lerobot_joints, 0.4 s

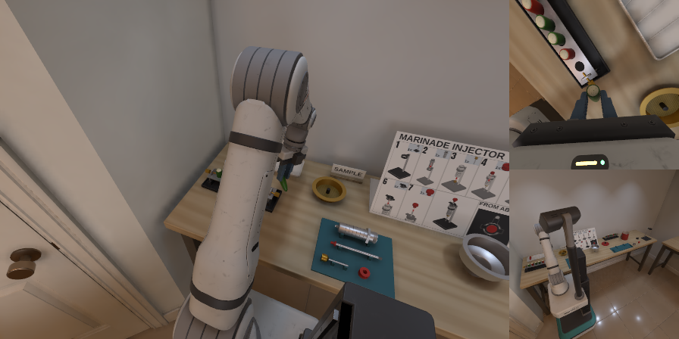R joints 90 30 101 7 61 -62, 84 -495 125, 11 19 -98, -52 -82 -22, 23. Torso joints 516. Base. Head -67 43. Camera -45 74 693, 28 -67 -68, -92 -39 0
{"j1.pos": 90.0, "j2.pos": 30.0, "j3.pos": 100.6, "j4.pos": 7.1, "j5.pos": 60.8, "j6.pos": -61.9, "grip.pos": 21, "t1.pos": 516.3, "forward.pos": 0.0, "left.pos": 0.0, "turn_left.pos": 0.0, "pan.pos": -67.3, "tilt.pos": 43.0}

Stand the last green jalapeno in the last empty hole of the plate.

{"j1.pos": 93.6, "j2.pos": 26.6, "j3.pos": 105.9, "j4.pos": 22.2, "j5.pos": 56.0, "j6.pos": -84.5, "grip.pos": 19, "t1.pos": 516.3, "forward.pos": 0.1, "left.pos": 0.0, "turn_left.pos": 0.0, "pan.pos": -67.2, "tilt.pos": 43.1}
